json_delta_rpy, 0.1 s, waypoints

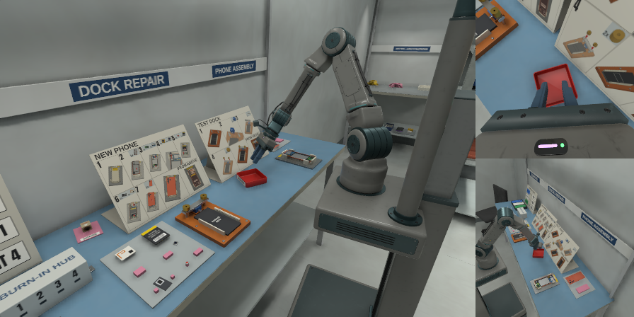R 511 -50 109, 40 37 -84, 67 -74 0, 28. Camera 47 947 614, 44 -80 -42, -88 -48 -1

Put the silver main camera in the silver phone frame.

{"arm": {"position": {"x": 21.6, "y": 148.4, "z": 0.0}, "rotation": {"roll": -2.0, "pitch": 1.9, "yaw": 7.9}}}
